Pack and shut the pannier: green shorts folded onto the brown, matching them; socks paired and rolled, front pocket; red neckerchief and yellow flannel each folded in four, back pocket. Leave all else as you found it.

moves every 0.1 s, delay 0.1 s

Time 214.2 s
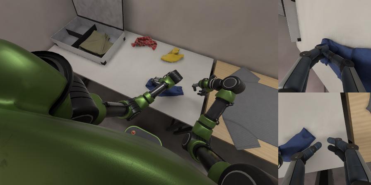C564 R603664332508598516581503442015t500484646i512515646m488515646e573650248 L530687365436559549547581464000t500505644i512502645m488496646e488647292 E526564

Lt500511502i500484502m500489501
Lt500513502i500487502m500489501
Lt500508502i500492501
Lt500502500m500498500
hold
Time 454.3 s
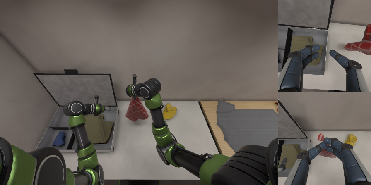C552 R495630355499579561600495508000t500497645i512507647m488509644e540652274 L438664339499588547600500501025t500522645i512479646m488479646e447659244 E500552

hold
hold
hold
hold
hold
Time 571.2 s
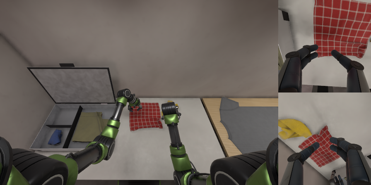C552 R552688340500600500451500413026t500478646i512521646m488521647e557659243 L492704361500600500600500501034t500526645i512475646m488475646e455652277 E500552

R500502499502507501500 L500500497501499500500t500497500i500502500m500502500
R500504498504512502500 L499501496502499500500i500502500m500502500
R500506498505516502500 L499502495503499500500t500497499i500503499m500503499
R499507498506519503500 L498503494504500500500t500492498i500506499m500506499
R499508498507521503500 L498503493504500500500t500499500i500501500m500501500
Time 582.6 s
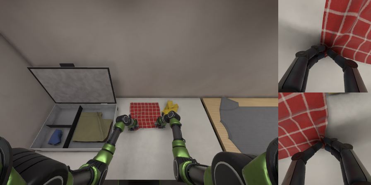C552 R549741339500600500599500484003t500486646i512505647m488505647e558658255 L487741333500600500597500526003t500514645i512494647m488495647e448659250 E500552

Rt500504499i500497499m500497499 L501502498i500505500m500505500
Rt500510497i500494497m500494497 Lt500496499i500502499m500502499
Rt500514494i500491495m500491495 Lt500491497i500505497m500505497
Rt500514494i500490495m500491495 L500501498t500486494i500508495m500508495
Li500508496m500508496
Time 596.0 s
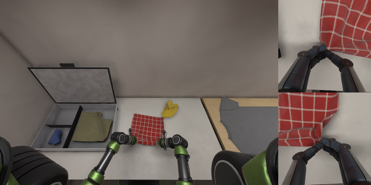C552 R546730299500598517600500501000t500489645i512501646m488501646e552651208 L486731300500599511600500500000t500504645i512496647m488499646e436655219 E500552

R500500481 L498497471505499500500
R500500479502500500500 L499498471504500500500
R500500477 L499499471504500500500
R500500482 L499499473
R500500490501500500500 L500499475503500500500
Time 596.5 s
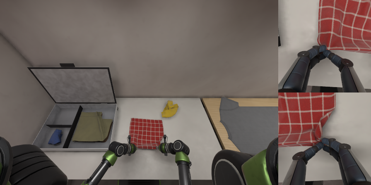C552 R546730291500598519600500501000t500489645i512501646m488501646e549648202 L486730289500598518600500501000t500504645i512496647m488499646e427650209 E500552

L500499483
hold
hold
hold
hold
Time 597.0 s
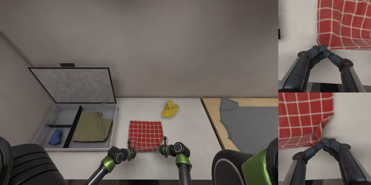C552 R546730290500598520600500501000t500489645i512501646m488501646e548647199 L486730284500598520600500501000t500504645i512496647m488499646e420647207 E500552

hold
hold
L500501500
hold
hold
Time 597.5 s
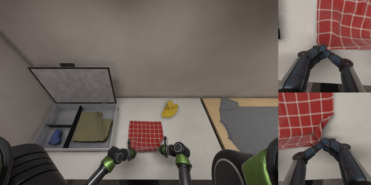C552 R546730290500598520600500501000t500489645i512501646m488501646e548647199 L486730284500598520600500501000t500504645i512496647m488499646e420647207 E500552

hold
hold
L500497503
L500495506501500500500
L500494506
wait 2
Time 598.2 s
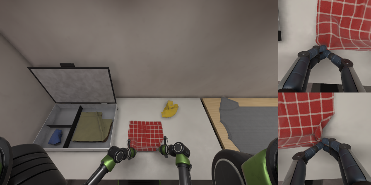C552 R546730290500598520600500501000t500489645i512501646m488501646e548647199 L486729285500598521600500501000t500504645i512496647m488499646e421647207 E500552

hold
hold
R501500502 L499500504499500500500
R501499504499500500500 L499500510
R501498507499501500500 L498499517498501500500
R501497510498501500500 L498499522
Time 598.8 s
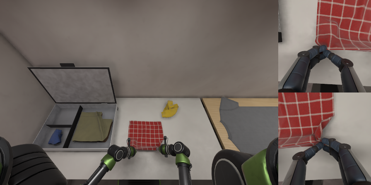C552 R547730291500598519600500501000t500489645i512501646m488501646e548647201 L485729288500598520600500501000t500504645i512496647m488499646e424648207 E500552

R501496512498501500500 L498498525498501500500
R501494514498501500500 L498497524498501501500
R500490515 L499493523498500501500
R500486515 L499489520
R500480515 L500482518
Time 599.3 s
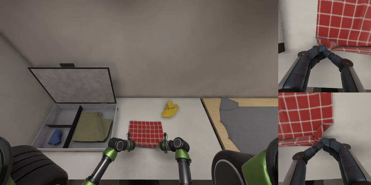C552 R547727296500599517600500500000t500489645i512501646m488501646e550650204 L485727297500599517600500500000t500504645i512496647m488499646e432652211 E500552

R500477516 L499477516
R500475516 L500474516
R500475517 L500474516
R500476519 L500475517
R500477520 L500476519
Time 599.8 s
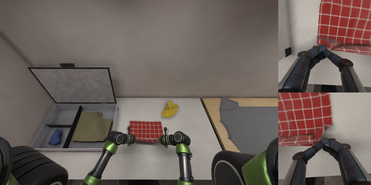C552 R547718302500599517600500499000t500489645i512501646m488501646e552651208 L485718303500599517600500500000t500504645i512496647m488499646e435653214 E500552

R500478521 L499478521
R500480522 L499480522
R500485523 L499485523
R500490524499500500500 L500490524499500500500
R500497525 L500497525
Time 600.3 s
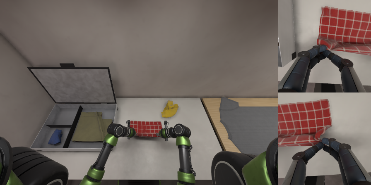C552 R546710312500599517600500499000t500489645i512501646m488501646e554655217 L484710313500599517600500500000t500504645i512496647m488499646e439656222 E500552

R501502526498500500500 L500502526498500500500
R501506527498500500500 L500506527498500500500
R500508527497500500500 L500508527497500500500
R500510526497500500500 L500510527497500500500
R500512525497500500500 L499512526497500500500
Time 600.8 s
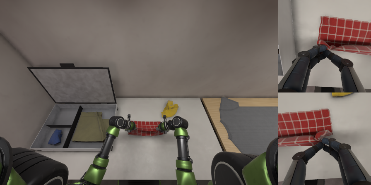C552 R546712322500599514600500500000t500489645i512501646m488501646e555657227 L484712323500599514600500500000t500504645i512496647m488499646e443658231 E500552

R500513523497500500500 L499514523497500500500
R500515522497500500500 L499515521497500500500
R500517520497500500500 L499517520497500500500
R500519519497500500500 L500519519497500500500
R500521518496500500500 L500521518496500500500
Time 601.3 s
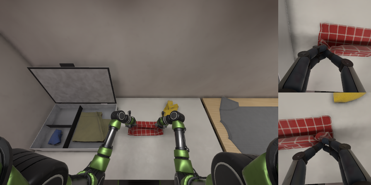C552 R546719332500600508600500500000t500489645i512501646m488501646e557659241 L484719333500600509600500499000t500504645i512496647m488499646e447659244 E500552

R500522517496500500500 L500522517496500500500
R500523516496500500500 L499522516496500500500
R500523514496500500500 L499522515496500500500
R500521512497500500500 L499521512496500500500
R500519510497500500500 L500520510497500500500
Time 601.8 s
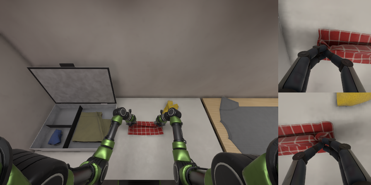C552 R546728338500600503600500500000t500489645i512501646m488501646e558659250 L484728339500600503600500499000t500504645i512496647m488499646e449658253 E500552

R500515507 L500516507498500500500
R500512505498500500500 L500512504
L500506502499500500500
hold
hold
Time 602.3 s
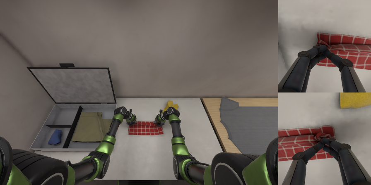C552 R546733341500600500600500500000t500489645i512501646m488501646e558658257 L484733341500600500600500499000t500504645i512496647m488499646e450657259 E500552

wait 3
L499499500
hold
L499499499
hold
hold
R500496497 L499495497
R500491495501500499500 L499491494501500500500
R500486491502501499500 L500485491502500500500
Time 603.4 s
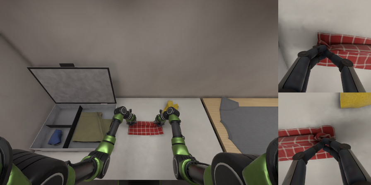C552 R546733341500600500600500500000t500489645i512501646m488501646e558658257 L484733341500600500600500499000t500504645i512496647m488499646e450657259 E500552

R500482487 L500482487503500500500
R500479484503501500500 L500479484503499500500
R500477482503500500500 L500478482503499500500
R500476480504500500500 L500477480503500500500
R500476479504500500500 L500477478503500500500
